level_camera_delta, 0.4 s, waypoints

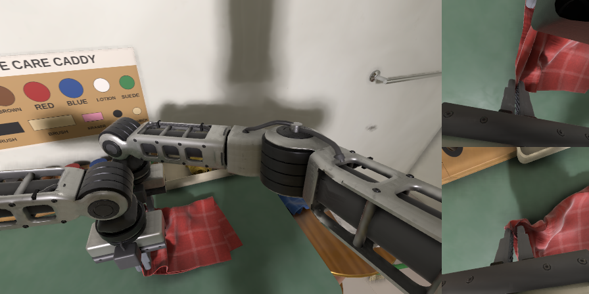R -176 427 314, 0 100 -1, 97 0 23, 9. L -150 428 194, 1 100 0, 97 -1 23, 4. Base. Head -10 37. Camera 1264, 0 60 80, 100 0 0

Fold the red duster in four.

R498479499500504501496 L496478498500504502496 B500500500
